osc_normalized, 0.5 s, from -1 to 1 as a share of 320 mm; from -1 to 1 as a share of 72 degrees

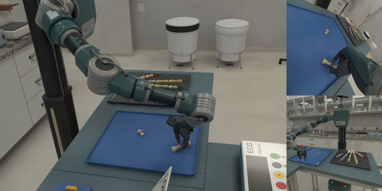R 539 -268 27, 0 0 -100, -60 80 0, 10, tips 15 30 124, 15 65 125, 6 44 74, -10 40 66, -22 39 60. Base. Camera 651 -1130 687, -24 85 -47, 97 24 -6

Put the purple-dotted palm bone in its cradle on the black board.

[0.001, 0.002, -0.014, 0.000, 0.000, 0.000, 1.00, 0.001, 0.021, 0.000, 0.001, -0.020, 0.001, 0.000, 0.000, 0.000, 0.000, 0.000, 0.000, 0.000, 0.000, 0.000, 0.000, 0.000, 0.000]
